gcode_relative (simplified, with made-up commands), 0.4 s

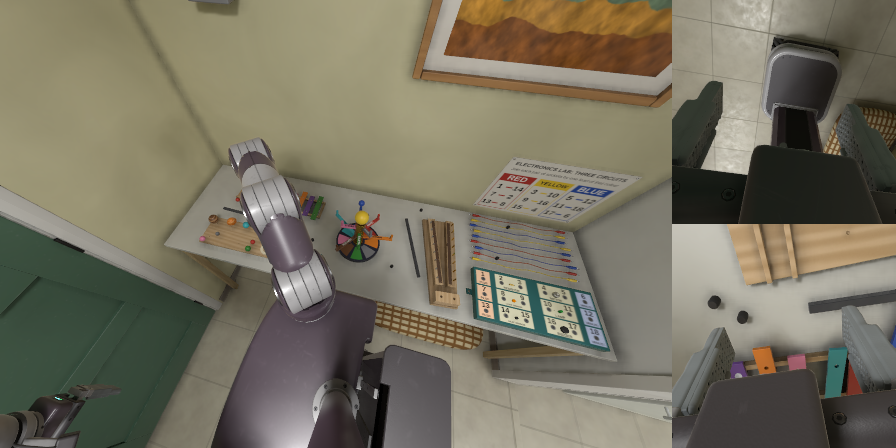R 354 -527 115, 1 0 -100, 100 1 1, 89. L 418 159 315, 0 0 -100, 0 -100 0, 94. Base. Head -75 58. Camera -49 -69 922, 14 -51 -85, -97 -26 0

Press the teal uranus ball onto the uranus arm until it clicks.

T1 G91 G1 X3.9 Y0.2 Z-1.5 A0.0 B0.3 C0.0 S89.0
T2 G91 G1 X4.8 Y0.3 Z-1.9 A0.0 B0.1 C0.0 S94.0
M100 (base) 85.8 3.7 0.2
